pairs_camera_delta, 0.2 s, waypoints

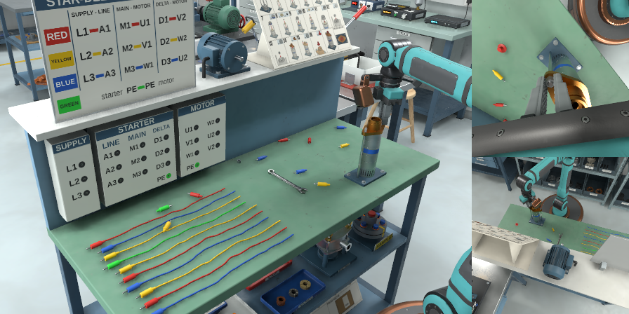R 488 -124 1502, -1 88 48, 14 48 -87, 12. Base. Camera 811, 2 -87 -48

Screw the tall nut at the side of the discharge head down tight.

position x=+0 y=+0 z=+0 rotation rx=-0.1 ry=+28.0 rz=+15.5 grip=-5 | base forward=+0 left=+0 turn_left=+0.0
